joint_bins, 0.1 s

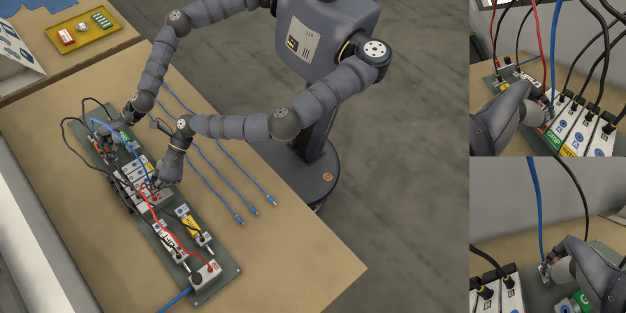R joints 75 26 -94 58 29 -41 121, 794 -186 64, 47 39 -79, 72 -69 9, 0, tips 16 37 124, 16 58 126, 7 45 63, -10 43 56, -22 42 51. L joints 83 1 -110 58 36 -70 150, 739 11 79, 56 -26 -79, -52 -85 -9, 0, tips 16 -37 124, 16 -58 126, 6 -45 63, -10 -43 56, -22 -42 51. Torso joints 670. Base. Camera 906 605 1155, -35 -40 -85, -78 63 2

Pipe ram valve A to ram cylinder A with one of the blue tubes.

126 126 128 126 123 126 133 0 128 128 128 128 128 128 128 128 128 128 128 128 128 128 128 126 125 128 122 127 127 129 0 128 128 128 128 128 128 128 128 128 128 128 128 128 128 128 128 128 128 128
